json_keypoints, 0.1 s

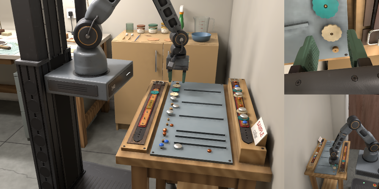R 401 158 44, 0 0 -100, -99 -13 0, 48. Base. Camera 654 -1089 528, -29 87 -41, 95 32 -1
{"arm": {"points": [401.4, 157.9, 163.6, 435.3, 162.2, 43.6, 367.4, 153.5, 43.6]}, "base": [0.0, 0.0, 0.000]}

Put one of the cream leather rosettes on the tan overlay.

{"arm": {"points": [401.3, 157.7, 159.5, 435.3, 162.3, 39.5, 367.4, 153.6, 39.4]}, "base": [0.1, 0.0, 0.000]}
